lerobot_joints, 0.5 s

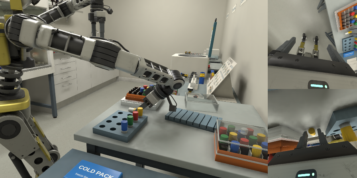R joints 73 47 -95 44 -52 98 -132, 446 -344 21, -39 57 -72, -83 -56 0, 34. L joints 119 17 -89 88 117 -100 73, 402 26 326, 0 0 -100, 0 -100 0, 110. Torso joints 434. Base. Camera 25 -983 337, 50 82 -28, 86 -51 3
{"right_j1.pos": 72.7, "right_j2.pos": 46.8, "right_j3.pos": -94.8, "right_j4.pos": 43.5, "right_j5.pos": -52.0, "right_j6.pos": 98.1, "right_j7.pos": -131.8, "right_grip.pos": 31, "left_j1.pos": 118.7, "left_j2.pos": 17.4, "left_j3.pos": -89.4, "left_j4.pos": 88.3, "left_j5.pos": 117.4, "left_j6.pos": -99.6, "left_j7.pos": 73.3, "left_grip.pos": 100, "t1.pos": 434.3, "forward.pos": 0.0, "left.pos": 0.0, "turn_left.pos": 0.0}

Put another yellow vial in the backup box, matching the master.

{"right_j1.pos": 72.1, "right_j2.pos": 46.3, "right_j3.pos": -94.7, "right_j4.pos": 42.6, "right_j5.pos": -52.1, "right_j6.pos": 97.8, "right_j7.pos": -132.4, "right_grip.pos": 12, "left_j1.pos": 118.7, "left_j2.pos": 17.4, "left_j3.pos": -89.4, "left_j4.pos": 88.2, "left_j5.pos": 117.4, "left_j6.pos": -99.6, "left_j7.pos": 73.3, "left_grip.pos": 100, "t1.pos": 434.3, "forward.pos": 0.2, "left.pos": 0.0, "turn_left.pos": 0.0}
